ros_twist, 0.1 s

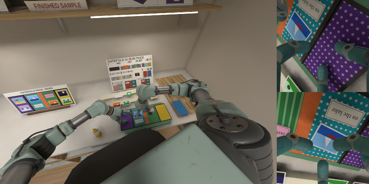R 393 -218 52, 3 7 -100, 41 91 8, 34, tips 0 -25 132, 22 12 133, -22 13 133. L 414 -114 36, -16 -59 -79, -74 60 -30, 43, tips 0 29 146, 26 -15 146, -26 -15 146. Base. Head -29 49. Camera 93 -38 685, 58 -31 -75, -48 -88 0

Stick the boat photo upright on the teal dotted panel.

right_twist: {linear: {x: 0.000, y: 0.000, z: 0.000}, angular: {x: 0.00, y: 0.00, z: 0.00}}
right_gripper: {position: 0.034}
right_thumb: {thumb_x: 0.000, thumb_y: 0.000, thumb_z: 0.000}
right_index: {index_x: 0.000, index_y: 0.000, index_z: 0.000}
right_middle: {middle_x: 0.000, middle_y: 0.000, middle_z: 0.000}
left_twist: {linear: {x: 0.004, y: 0.008, z: -0.012}, angular: {x: 0.00, y: 0.00, z: 0.00}}
left_gripper: {position: 0.047}
left_thumb: {thumb_x: 0.000, thumb_y: 0.012, thumb_z: 0.007}
left_index: {index_x: 0.000, index_y: 0.000, index_z: 0.000}
left_middle: {middle_x: 0.000, middle_y: 0.000, middle_z: 0.000}
cmd_vel: {linear: {x: 0.000, y: 0.000}, angular: {z: 0.00}}
head: {pan: 0.00, tilt: 0.00}
